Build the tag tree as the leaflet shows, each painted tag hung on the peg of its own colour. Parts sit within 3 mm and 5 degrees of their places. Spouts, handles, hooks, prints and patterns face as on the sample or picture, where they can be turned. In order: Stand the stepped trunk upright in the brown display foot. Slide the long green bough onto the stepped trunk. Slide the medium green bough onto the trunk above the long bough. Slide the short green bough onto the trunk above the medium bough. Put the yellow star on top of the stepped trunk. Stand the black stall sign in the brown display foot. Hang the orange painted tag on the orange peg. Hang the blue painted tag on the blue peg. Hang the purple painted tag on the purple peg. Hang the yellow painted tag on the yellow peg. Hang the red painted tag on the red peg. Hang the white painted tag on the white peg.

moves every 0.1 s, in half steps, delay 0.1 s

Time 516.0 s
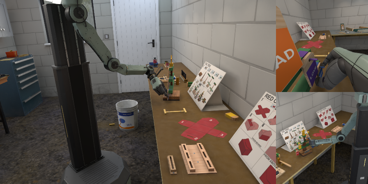C518 R548629620561578483477497403025t520525649i520584650m508554576r487552567e448563616

Rt500495500m500500507r500497507
Rt500498500i500504500m500500507r500497508
Rm499500507r500498507
Rm499499506r500500506
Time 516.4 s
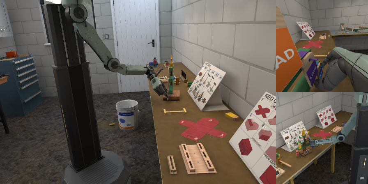C518 R548629620561578483477497403034t520520649i520592650m508554582r487549573e448563616

Rm500499505r500500504
R494492501m500500502
R486482502m500500502
R474470506
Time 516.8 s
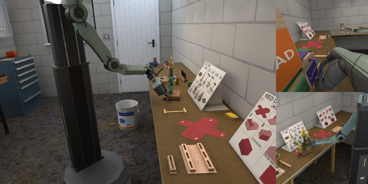C518 R548628620561578484477497403032t520521649i520592650m508553588r487548579e447563616

R461462510
R437472510
R419488507498502499500
R420500502
